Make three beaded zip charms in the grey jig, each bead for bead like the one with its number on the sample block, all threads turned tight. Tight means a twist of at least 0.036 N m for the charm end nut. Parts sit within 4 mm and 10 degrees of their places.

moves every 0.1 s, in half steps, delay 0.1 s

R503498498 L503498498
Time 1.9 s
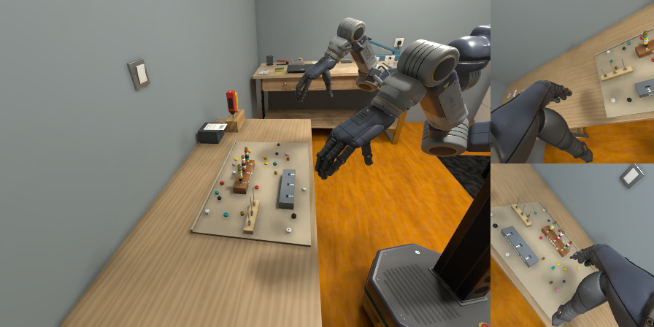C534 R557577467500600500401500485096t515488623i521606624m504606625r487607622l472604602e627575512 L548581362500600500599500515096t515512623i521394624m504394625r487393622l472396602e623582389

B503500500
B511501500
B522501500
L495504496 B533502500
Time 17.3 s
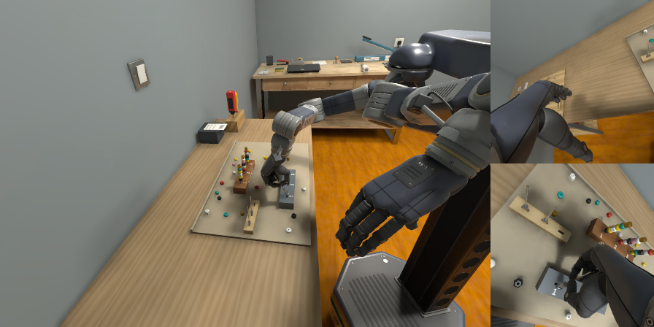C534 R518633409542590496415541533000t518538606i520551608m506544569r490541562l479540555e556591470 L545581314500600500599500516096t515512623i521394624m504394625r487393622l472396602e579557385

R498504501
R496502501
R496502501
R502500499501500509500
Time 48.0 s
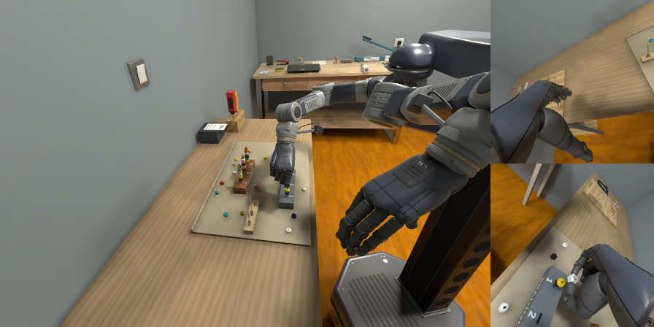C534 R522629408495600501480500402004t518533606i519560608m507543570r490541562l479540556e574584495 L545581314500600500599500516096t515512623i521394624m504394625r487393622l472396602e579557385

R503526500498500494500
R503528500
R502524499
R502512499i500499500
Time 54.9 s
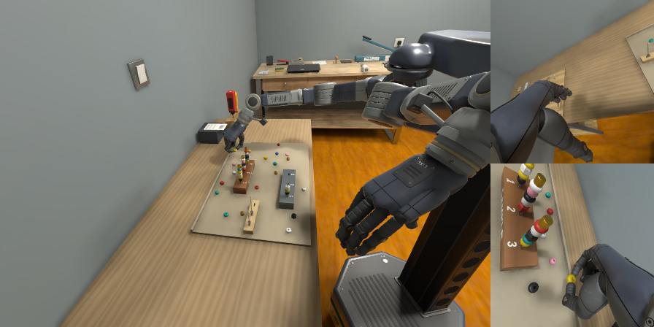C534 R474635484489598514422500438004t518532606i518560608m507543570r490540562l478540556e576582497 L545580315500600500599500516096t515512623i521394624m504394625r487393622l472396602e579557385

R545434433e528470524
R553458417e527478520
R557480409e523486515
R559494408499500498500e517492510
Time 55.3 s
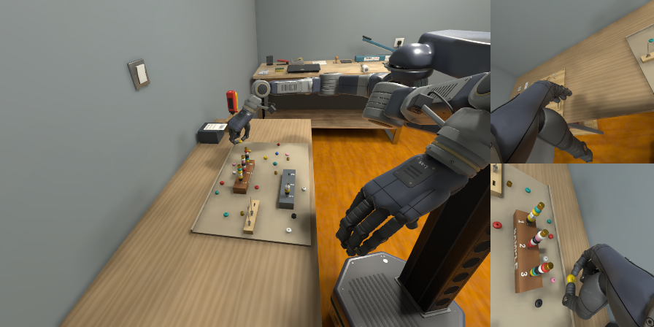C534 R483621471489598514422500438004t518532606i518560608m507543570r490540562l478540556e582575503 L545581314500600500599500516096t515512623i521394624m504394625r487393622l472396602e579557385

R559498408e509492506
R559498405e501492502
R559498405e493494497
R561500407e485492493
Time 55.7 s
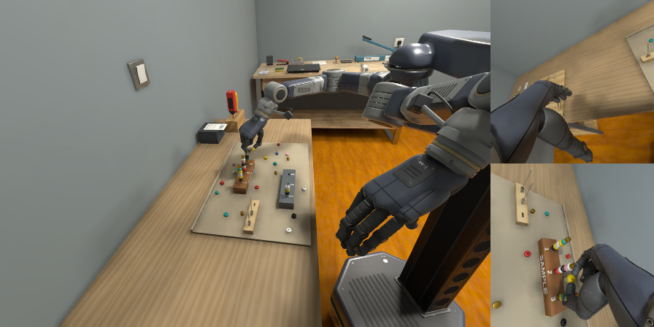C534 R496620450489598514422500438004t518532606i518560608m507543570r490540562l478540556e585573504 L545581314500600500599500516096t515512623i521394624m504394625r487393622l472396602e579557385

R559500408
R558500406
R559498405
R559500408e453500470
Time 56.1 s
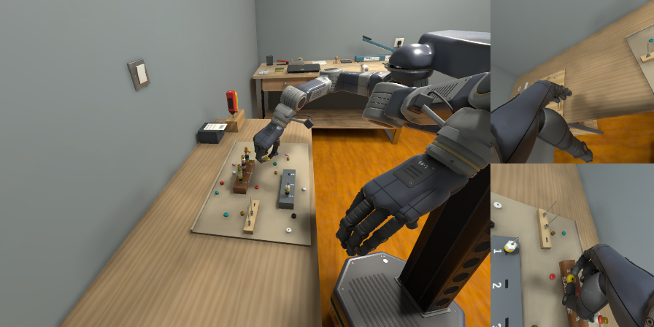C534 R509620430489598514422500438004t518532606i518560608m507543570r490540562l478540556e581572502 L545581314500600500599500516096t515512623i521394624m504394625r487393622l472396602e579557385

R555502416e452500468
R547506429e454504464
R530514453
R517518475
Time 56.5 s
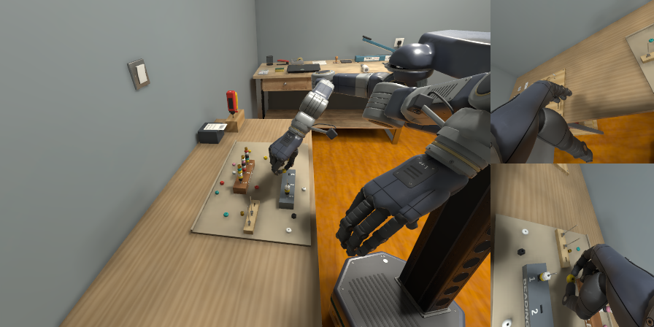C534 R521621412489598514422500438004t518532606i518560608m507543570r490540562l478540556e571572496 L545581314500600500599500516096t515512623i521394624m504394625r487393622l472396602e579557385

R507512490
R503504498
R502500499
hold
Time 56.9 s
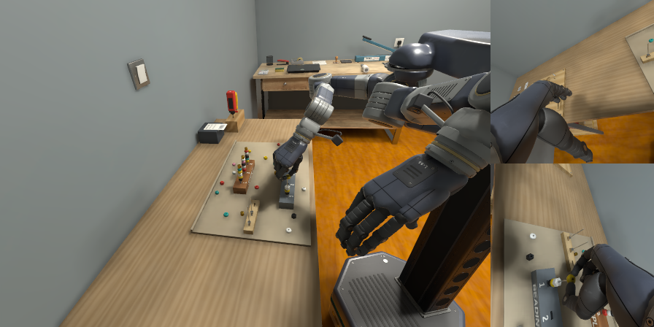C534 R522624409489598514422500438004t518532606i518560608m507543570r490540562l478540556e570574494 L545581314500600500599500516096t515512623i521394624m504394625r487393622l472396602e579557385

hold
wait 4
R500506497
R499512498
R502514499499500498500
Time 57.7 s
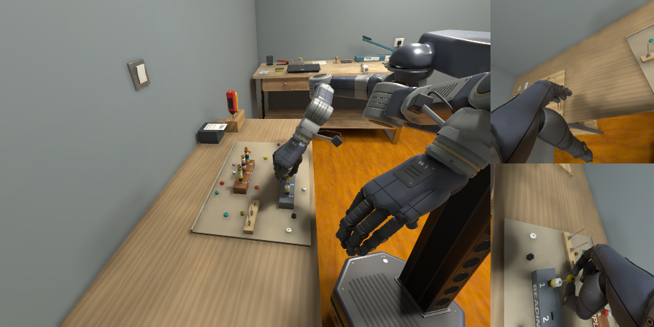C534 R522624408489598514422500438004t518532606i518560608m507543570r490540562l478540556e569575494 L545581314500600500599500516096t515512623i521394624m504394625r487393622l472396602e579557385

R503514500495500496500
R503514500489500491500
R500514500483500487500
R500512500485500489500
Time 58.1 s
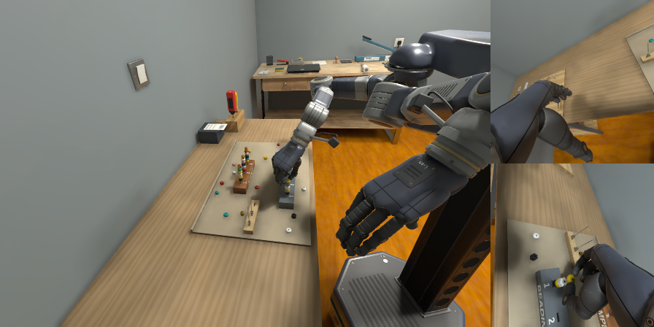C534 R522628408495600508422500438004t518532606i518560608m507543570r490540562l478540556e572578495 L545581314500600500599500516096t515512623i521394624m504394625r487393622l472396602e579557385

R502510499489500491500
R502510499494500495500
R502512499
R502508499i500499500
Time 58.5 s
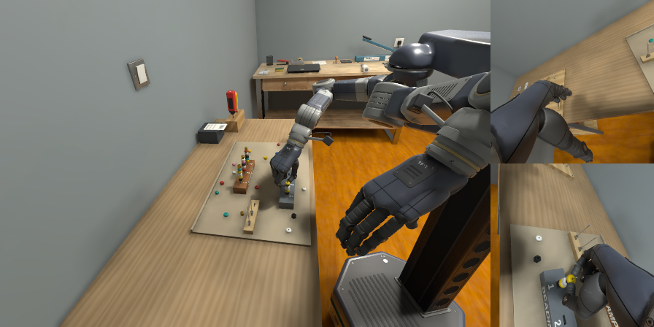C534 R522631408500600500422500438004t518532606i518560608m507543570r490540562l478540556e575581497 L545581314500600500599500516096t515512623i521394624m504394625r487393622l472396602e579557385

R502502499500500500500t500499500i500501500
Rt500497500i500502500
Rt500496501i500503499
Rt500496500i500504500
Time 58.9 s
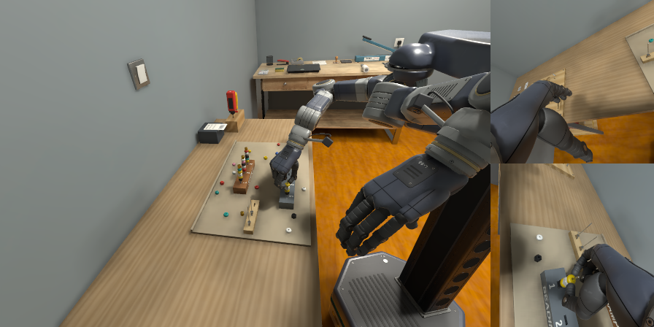C534 R522632408501600500422500438006t518531606i518561608m507543570r490540562l478540556e575582496 L545581314500600500599500516096t515512623i521394624m504394625r487393622l472396602e579557385

Rt500498500i499504500m500500502r500500502l500500502
Rm500500503
Rm500500503r500500502
Rm500500503r500500502l501500502
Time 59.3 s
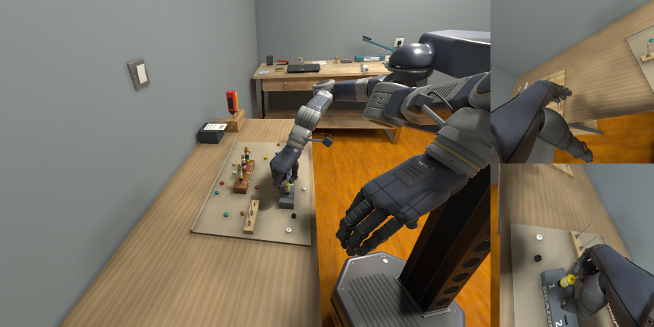C534 R522632408501600500422500438012t518528606i517566608m507543572r490540564l478540557e575582496 L545581314500600500599500516096t515512623i521394624m504394625r487393622l472396602e579557385

Rr500500502
hold
Rr500500501l500500501
R503496498
R503480498e494482502
R500462500
R488456501
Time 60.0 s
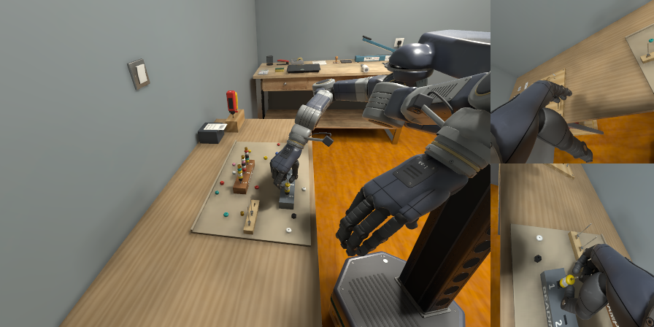C534 R522630408500600500422500438012t518528607i517566608m507543574r490540566l479539559e575580497 L545581314500600500599500516096t515512623i521394624m504394625r487393622l472396602e579557385

R474462504501496502500
R443474514505494504500
R418486523507492507500
R406492524509488509500e469484478
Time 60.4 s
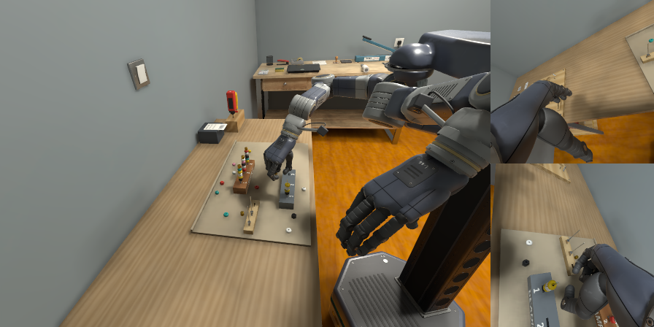C534 R515623410499600502423500436012t518528607i517566608m507543574r490540566l479539559e572575496 L545581314500600500599500516096t515512623i521394624m504394625r487393622l472396602e579557385

R403494523510486510500e467484475
R404494525511486512500e466492470
R404494525511486512500e466498467
R404496525511486512500e466500463
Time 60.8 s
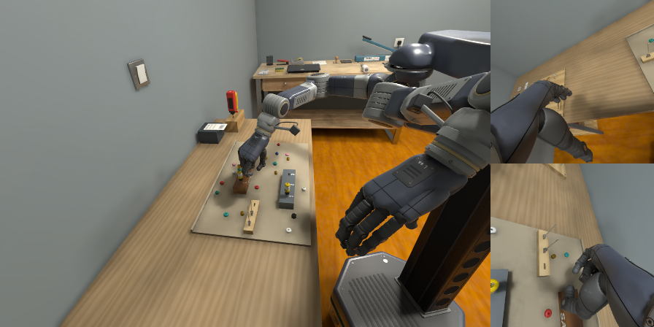C534 R493621416492599509430500429012t518528607i517566608m507543574r490540566l479539559e565573490 L545581314500600500599500516096t515512623i521394624m504394625r487393622l472396602e579557385

R404498525509484513500e465504459
R407510525509484513500e468512456
R413528523509486513500e466518450
R427552518508488514500
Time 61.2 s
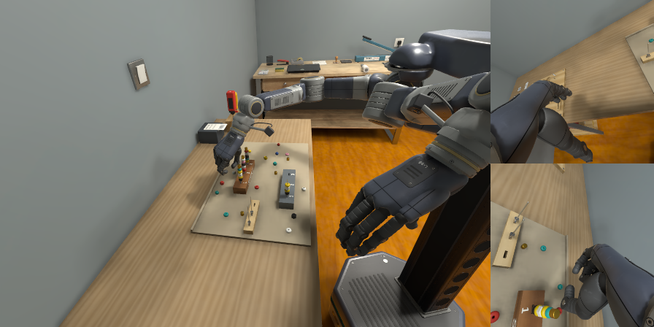C534 R471622422482597514439500421012t518528607i517566608m507543574r490540566l479539559e557573481 L545581314500600500599500516096t515512623i521394624m504394625r487393622l472396602e579557385

R445572516508488514500
R468580511507490510500
R486574505505494506500
R498556501
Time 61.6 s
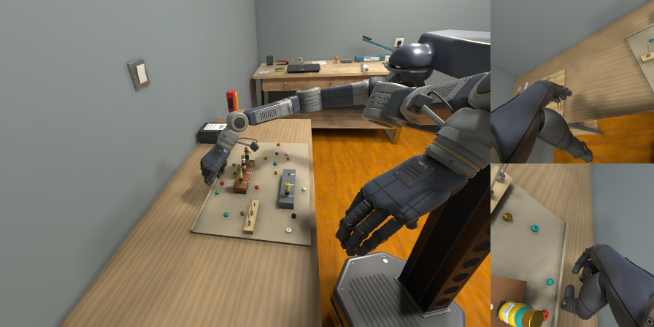C534 R457636425473595517446500416012t518528607i517566608m507543574r490540566l479539559e553582472 L545581314500600500599500516096t515512623i521394624m504394625r487393622l472396602e579557385

R502534499
R503514498
R503502498501500502500
hold
